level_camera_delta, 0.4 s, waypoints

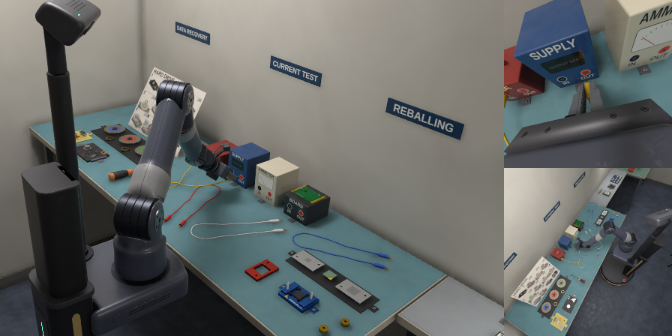R -15 956 1768, 57 64 52, 67 0 -74, 10. Base. Camera 1018, 3 46 89, 100 -6 0

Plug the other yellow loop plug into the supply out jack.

R504508504500501500490 B500500499
